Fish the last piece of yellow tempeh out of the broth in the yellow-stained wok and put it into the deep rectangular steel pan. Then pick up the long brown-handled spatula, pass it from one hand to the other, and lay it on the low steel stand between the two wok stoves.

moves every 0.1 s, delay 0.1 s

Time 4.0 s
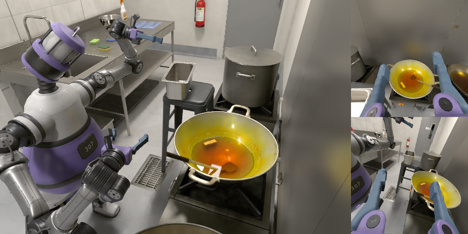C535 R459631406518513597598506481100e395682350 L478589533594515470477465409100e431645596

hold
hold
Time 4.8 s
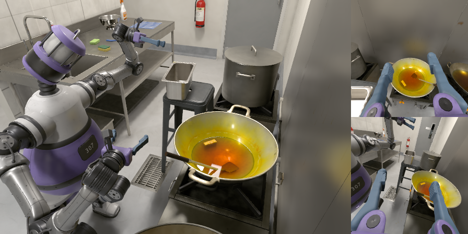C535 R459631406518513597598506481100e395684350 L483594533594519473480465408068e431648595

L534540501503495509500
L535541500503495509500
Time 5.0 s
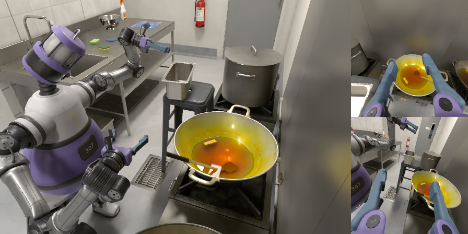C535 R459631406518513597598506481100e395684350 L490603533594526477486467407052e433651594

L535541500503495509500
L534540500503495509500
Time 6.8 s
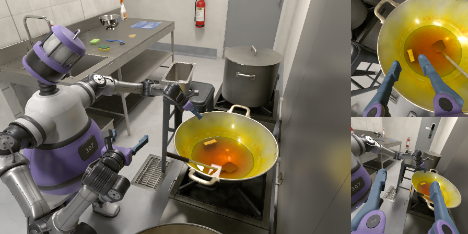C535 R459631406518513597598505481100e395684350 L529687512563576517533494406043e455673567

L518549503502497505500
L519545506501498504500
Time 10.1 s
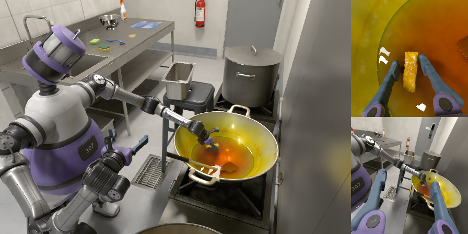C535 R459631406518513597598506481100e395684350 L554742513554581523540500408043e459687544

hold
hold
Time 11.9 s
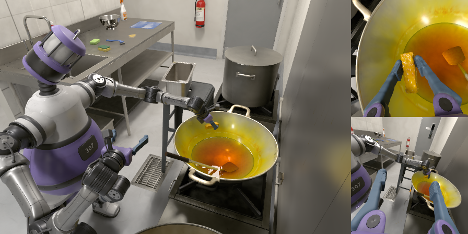C535 R459631406518513597598506481100e395684350 L552707517554581523540500408026e461676554

hold
hold
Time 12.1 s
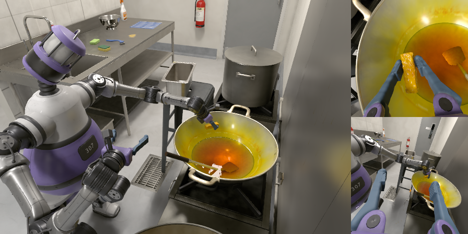C535 R459631406518513597598506481100e395684350 L552707517554581523540500408026e461676554

hold
hold
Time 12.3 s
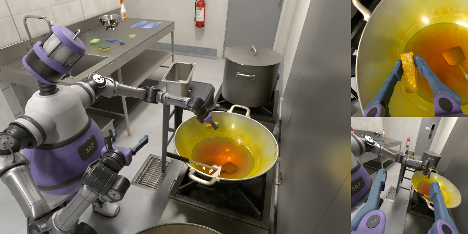C535 R459631406518513597598506481100e395684350 L552707517554581523540500408026e461676554

L499491504500499500500
L497480509499497500500
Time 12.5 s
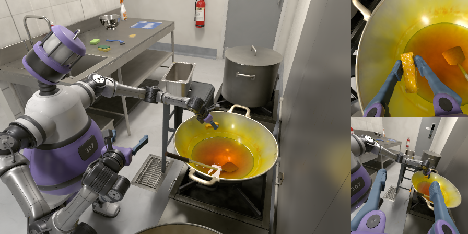C535 R459631406518513597598506481100e395684350 L552707517554581523540500408026e461676554

L495467514499495500500
L494460519499494500500
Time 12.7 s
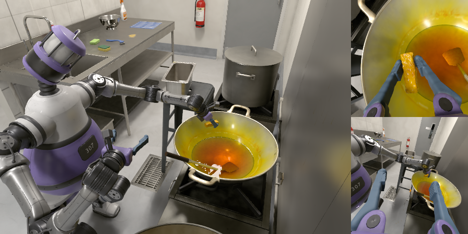C535 R459631406518513597598506481100e395684350 L552703519554581524542499409026e461675555

L494455521498493500500
L493455523498493501500
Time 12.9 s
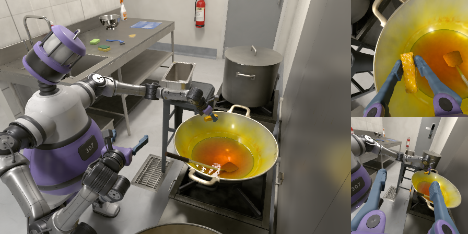C535 R459631406518513597598506481100e395684350 L550694523553581526546498411026e462671557

L491457527498492501500
L489462532498492500500
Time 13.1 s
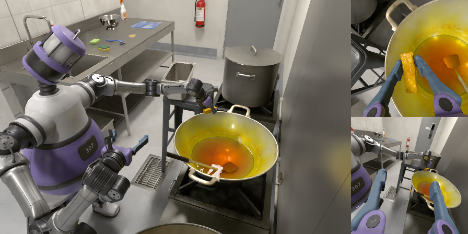C535 R459631406518513597598506481100e395684350 L549684528551582527550497414026e462667559

L488467537498492500500
L487472541498491501500
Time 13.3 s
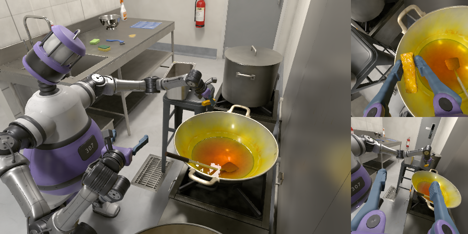C535 R459631406518513597598506481100e395684350 L547675535549582529556496417026e462664563

L486477543498491501500
L485481545498491500500
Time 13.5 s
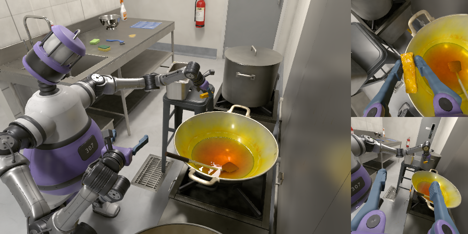C535 R459631406518513597598506481100e395684350 L544669544547583531561495421026e460661567

L484485547498491500500
L484488548498492501500
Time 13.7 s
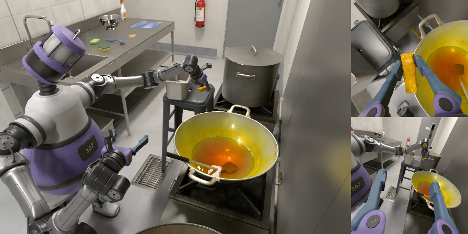C535 R459631406518513597598506481100e395684350 L541664554545584532566493425026e457659572

L484490549499492501500e484494519
L484492549499491501500e482494519
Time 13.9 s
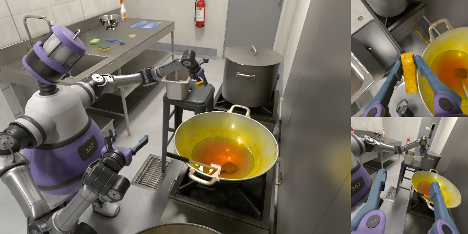C535 R459631406518513597598506481100e395684350 L537661565542584534571492430026e453657577

L484494548498491500500
L484494549498492500500
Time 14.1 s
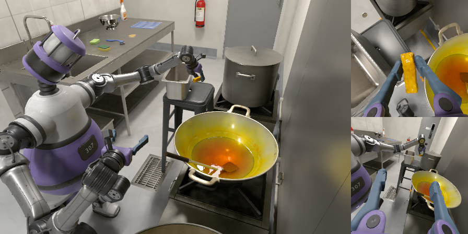C535 R459631406518513597598506481100e395684350 L534660576539585535575492435026e449655582

L484495549498492500500
L484496549498491500500
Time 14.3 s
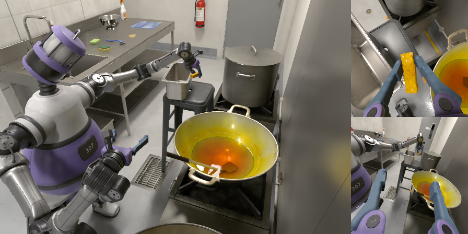C535 R459631406518513597598505481100e395684350 L530658587537585536579491440026e444653586

L484496549498491501500
L484497549498492501500
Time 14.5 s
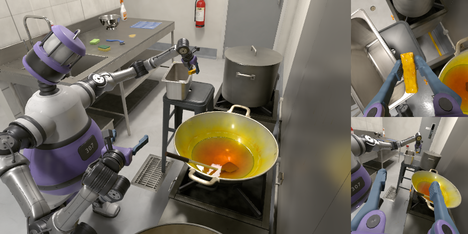C535 R459631406518513597598506481100e395684350 L527658598535586537583490445026e440650590

L484499548499492500500
L484501548499491500500
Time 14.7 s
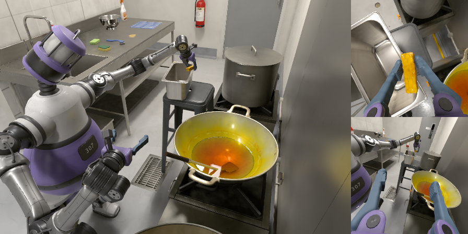C535 R459631406518513597598506481100e395684350 L523657609531587538587490451026e436648593

L484503549498491500500
L484505548498491500500
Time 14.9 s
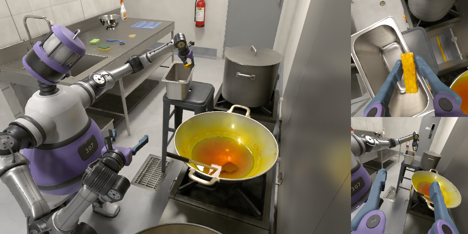C535 R459631406518513597598505481100e395684350 L520657619529587539590489457026e433645595

L485505543498492500500
L487505536499493500500
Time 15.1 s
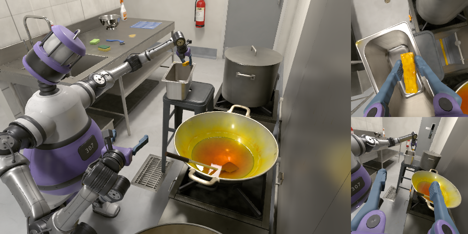C535 R459631406518513597598505481100e395684350 L517658630526588539592489464026e430643596

L491504527500495500500
L494503519500496501500
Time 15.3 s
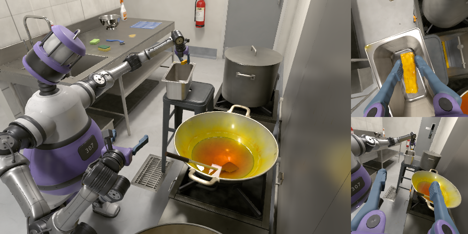C535 R459631406518513597598506481100e395684350 L514659639524589539594488469026e430642597

L497501509
hold
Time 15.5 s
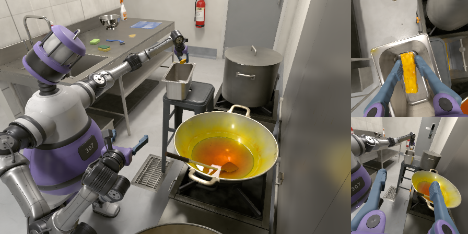C535 R459631406518513597598505481100e395684350 L512660643523589540595489472026e431643596

L500499500
hold
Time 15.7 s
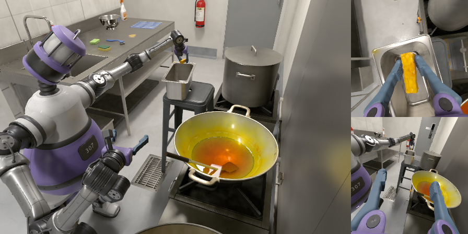C535 R459631406518513597598506481100e395684350 L512660644522589540595489472026e431643596

hold
L499509499499502500500
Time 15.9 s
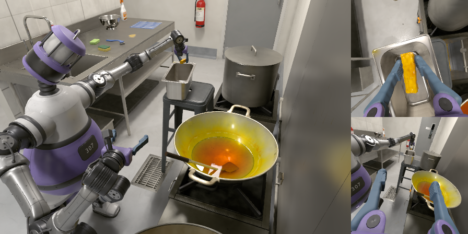C535 R459631406518513597598506481100e395684350 L512660644522589540595489472026e431643596

L499519498498503501500
L499530498499503501500
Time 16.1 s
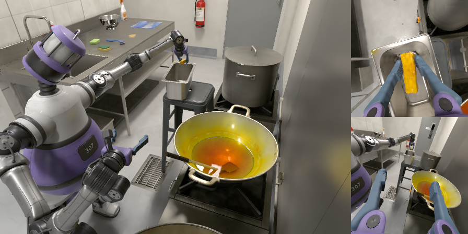C535 R459631406518513597598506481100e395684350 L512662644522589539595489471026e430642597

L500540498499504501500
L498545499
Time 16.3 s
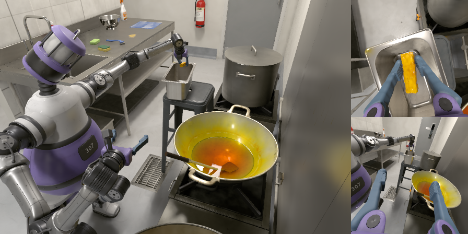C535 R459631406518513597598506481100e395684350 L512668643522590538594490469026e426638598

L499547500
L499544500499500500500
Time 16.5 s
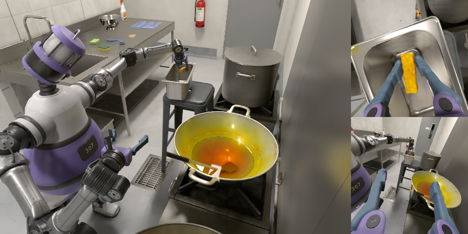C535 R459631406518513597598505481100e395684350 L512678643523590537594490467026e423634599

L500538500
L500530500
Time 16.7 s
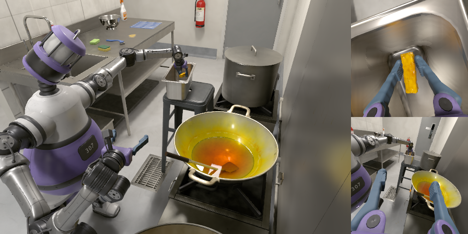C535 R459631406518513597598506481100e395684350 L512688643522590537594490467026e422634599

L500523500
L500517499
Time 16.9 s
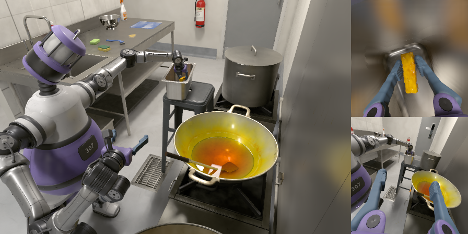C535 R459631406518513597598506481100e395684350 L512695643522590536594490467026e423636599

L500513499500500500516
L500507500
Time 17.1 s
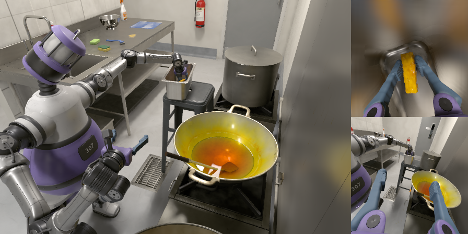C535 R459631406518513597598506481100e395684350 L512699643522590536594490467026e424637599

hold
hold
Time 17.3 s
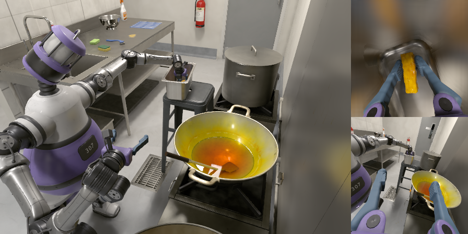C535 R459631406518513597598506481100e395684350 L512701643523590536594490467028e424637599

hold
hold
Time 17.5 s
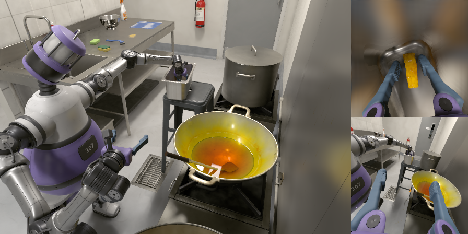C535 R459631406518513597598505481100e395684350 L512701643523590536594490467042e424637599

hold
hold
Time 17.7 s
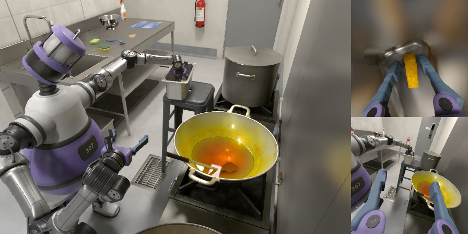C535 R459631406518513597598506481100e395684350 L512701643523590536594490467042e424637599

L500489500
L500477500
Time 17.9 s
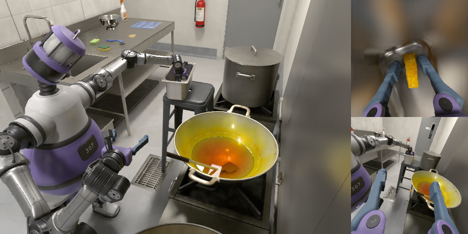C535 R459631406518513597598506481100e395684350 L512701643523590536594490467042e424637599

L500463500
L500454500
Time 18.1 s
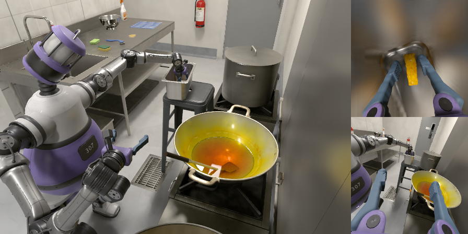C535 R459631406518513597598506481100e395684350 L512696643523590537594490467042e423636599

L500448500
L500448500
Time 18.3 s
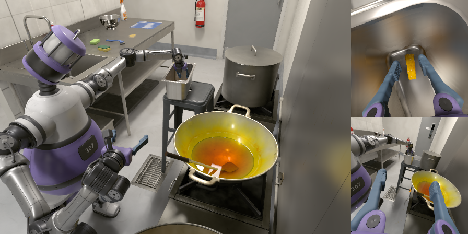C535 R459631406518513597598506481100e395684350 L512686643523590537594490467042e422634599

L501452498
L502456496499501500500e525529490
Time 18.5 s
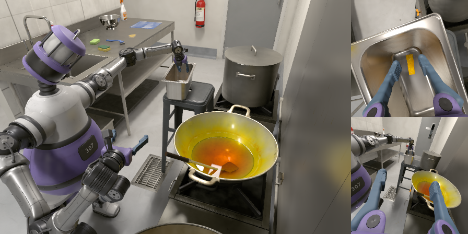C535 R459631406518513597598505481100e395684350 L512674643523590536594490467042e423635599

L504461487497502500500e534532485
L508467472495502500494e536519482
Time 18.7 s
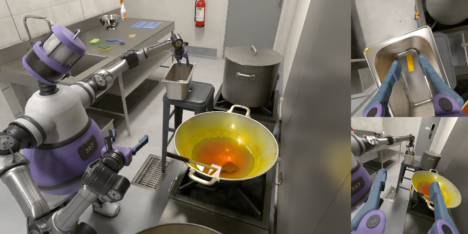C535 R459631406518513597598505481100e395684350 L512664642523591536593489466042e428641597

L513474459493504500500e530508482
L516483451492505500500e524503485
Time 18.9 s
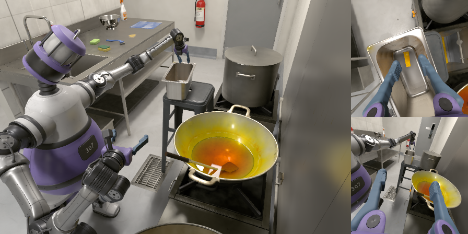C535 R459631406518513597598505481100e395684350 L513657637524592531593488465041e435645593

L516494448491505500500
L514500447491506500500
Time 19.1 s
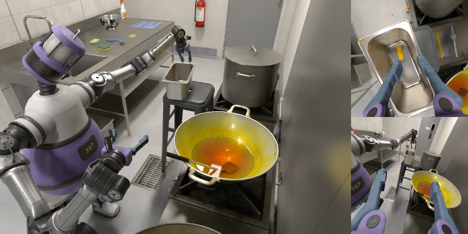C535 R459631406518513597598505481100e395683350 L516652626525594524591485462036e440646590

L513504446491506499500e505508495
L512507447491505499500e501504499
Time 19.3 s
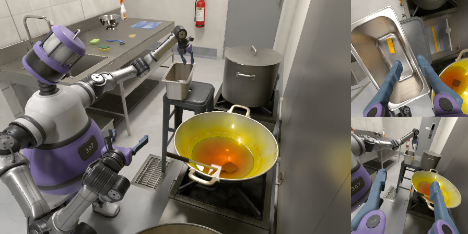C535 R459631406518513597598506481100e395684350 L519652614526595517590483459036e443648588

L511510447491505499500e497499503
R500500500500500500460 L510512447491505499500e499502501
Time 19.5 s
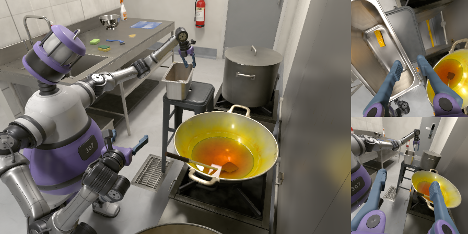C535 R459631406518513597598505481100e395684350 L522654602527596510588479457036e443649588

R501501502499502501460 L510513447491505499500e503507497
R504503506498504502460 L510514448491505500500e505504496
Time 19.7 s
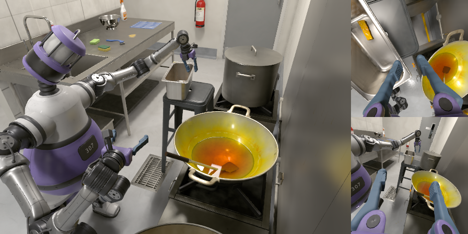C535 R459631406518513597598505481097e395684350 L524656591528596503586476455036e443649588

R507506512496507503472 L509515448491505500500
R509508517494511505500 L509514448492504499500
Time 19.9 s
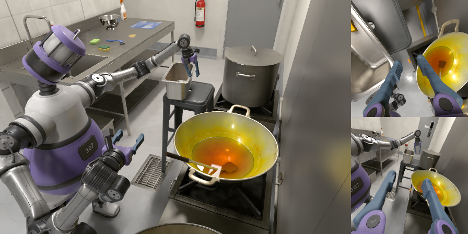C535 R460632407521514597597507478057e395683350 L526659579528596496585473454036e444650587

R511510520492513507500 L509515448492504499500
R511511521492513507500 L509516448492505499500
